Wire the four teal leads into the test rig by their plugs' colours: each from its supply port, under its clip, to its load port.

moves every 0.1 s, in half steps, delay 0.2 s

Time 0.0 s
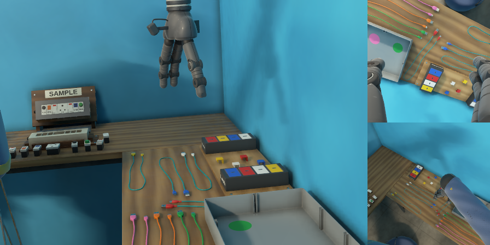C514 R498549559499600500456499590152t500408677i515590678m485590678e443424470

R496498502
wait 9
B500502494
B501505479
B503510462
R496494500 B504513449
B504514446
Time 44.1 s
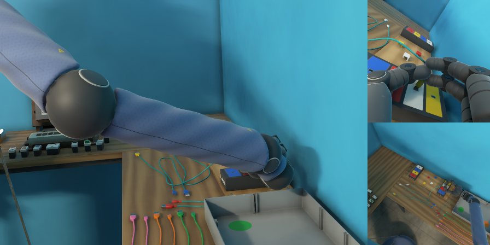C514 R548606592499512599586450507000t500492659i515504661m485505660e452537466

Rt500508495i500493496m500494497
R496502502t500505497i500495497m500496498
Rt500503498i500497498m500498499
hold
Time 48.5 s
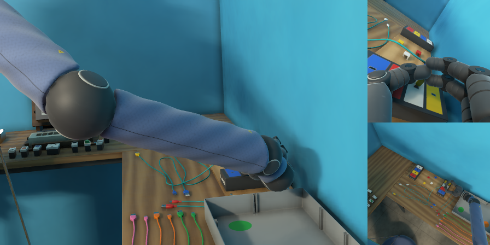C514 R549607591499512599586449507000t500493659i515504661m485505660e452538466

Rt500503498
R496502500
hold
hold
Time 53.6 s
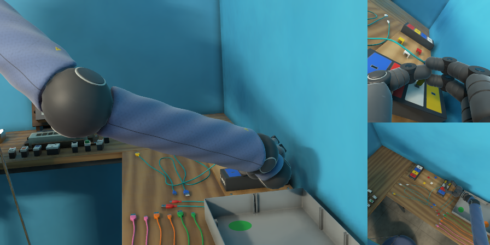C514 R548607591501514599584447507000t500493659i515504661m485505660e451536464

R496502502500518500500e469518480
R495502503500534500500
R491500500500544500500
R493500499500544500500t500506495i500494496m500494496
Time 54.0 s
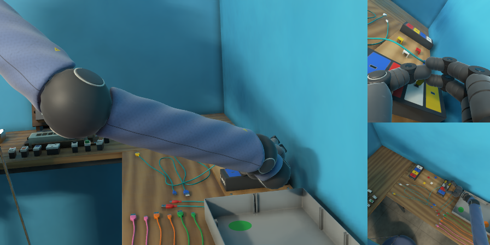C514 R549607591505514599584447503000t500493659i515504661m485506660e449537462

R496500500502532499500t500505496i500495497m500495497
hold
Rt500506496
R500500500i500494497m500494497
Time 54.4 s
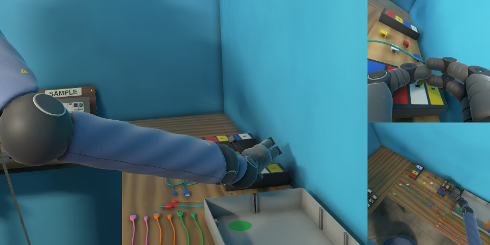C514 R548607591531514594582446481000t500493659i515504661m485506660e435545454

Rt500507495i500494496
Ri500493496
R496500500500502500500m500493497
R494500501500516500500t500508494m500493496
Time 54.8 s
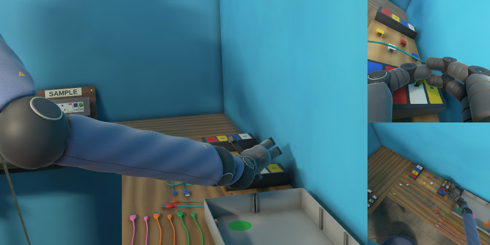C514 R549607591533514593582446479000t500493659i515504661m485506660e434546454

R492500502500534500500i500492495m500492496
R492500502500544500500t500509494e443538489
R494500501500544500500
R496500500500530500500
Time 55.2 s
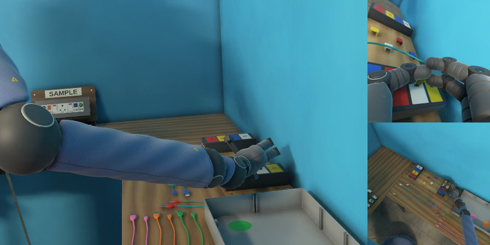C514 R549607591543514589579446470000t500493659i515504661m485506660e428549453

R496500500500514500500
hold
hold
hold
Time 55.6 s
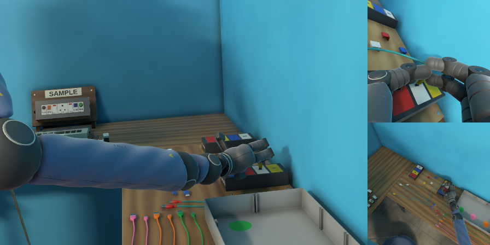C514 R549607590561514578571446454000t500493659i515504661m485506661e422554452

R496500506502518499500
R497500508502538499500
R494500510500546500500
R496500505500544500500
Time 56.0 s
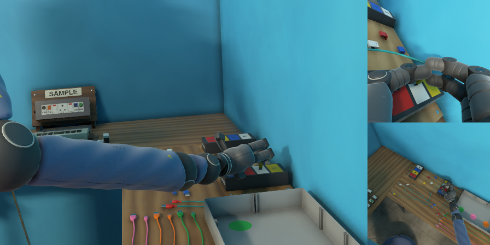C514 R549607590565514575568446451000t500493659i515504661m485506661e420556453

R496500502500528500500
hold
R497500499500504500500
Rt500507495i500494496m500494496
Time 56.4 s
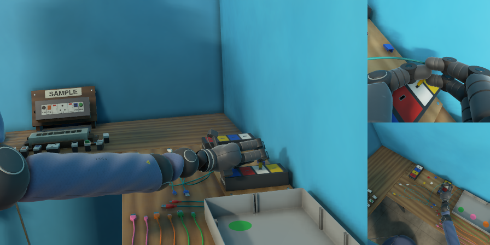C514 R549607591582514555553447434000t500493659i515504661m485506661e412567460

Rt500504497i500496498m500496498
hold
R496498502
R496496502
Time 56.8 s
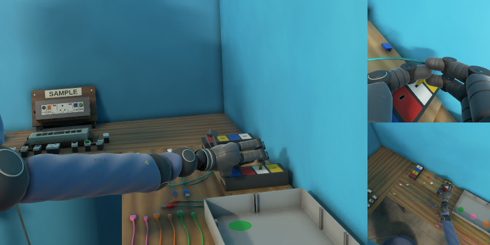C514 R549607591583514554552447433000t500493659i515504661m485506661e412567461

R498492501e505494497
R498488501e504494495
R498484501e504494495
R496482502t500505496i500496497m500495497e504494494
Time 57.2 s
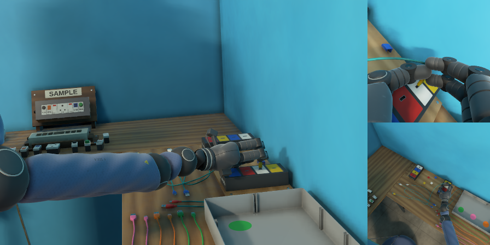C514 R549607591583514554552447433000t500493660i515504661m485506661e412567461

R498484501i500495497
Rt500506496
Rm500494497
Rt500507495i500494496
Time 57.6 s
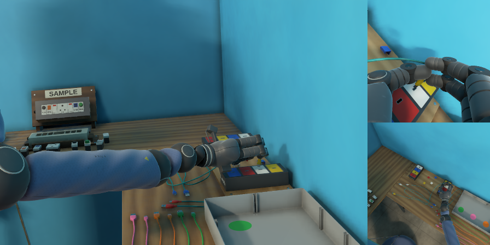C514 R549604591583514553552447433000t500493659i515503661m485505660e413566459

hold
Rt500508495i500493496m500493496
R501496502499498498500t500508494
R515494503498480496500t500509494
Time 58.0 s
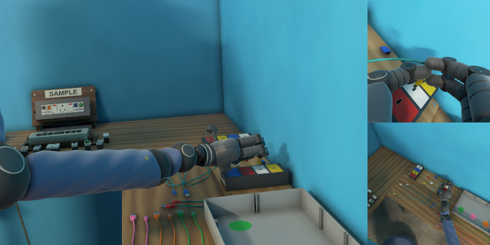C514 R549604591583514553552447433000t500493659i515503661m485505661e413566459

R532494506496462497500i500492495m500492495
R544496502496452500500
R542500503494450501500
R531502500496460500500e567448499
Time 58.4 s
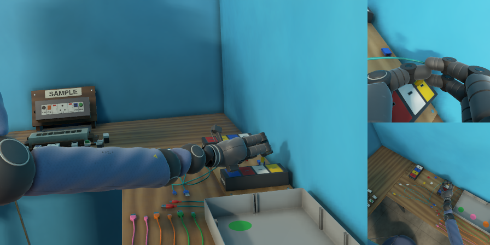C514 R553603592576513564559445441000t500493659i515503661m485505660e418561457

R521504501496472500500e548466507
R507504501498484501500e527484509
R501500502498494501500
hold
